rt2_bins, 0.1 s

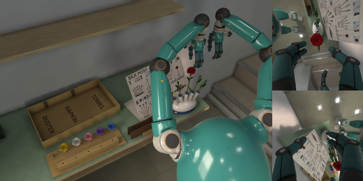R 557 -200 346, 0 1 -100, -100 1 0, 59, tips 0 -39 145, 12 37 146, -12 37 146. L 472 -41 377, 0 0 -100, 100 0 0, 60, tips 0 39 145, 12 -38 147, -12 -38 146. Base. Camera -450 489 1159, 70 -16 -70, -23 -97 -1

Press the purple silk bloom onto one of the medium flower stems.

0 128 128 128 128 128 128 134 128 128 128 128 128 128 128 128 128 128 128 128 128 128 128 133 128 128 128 128 128 128 128 128 128 128 128 128
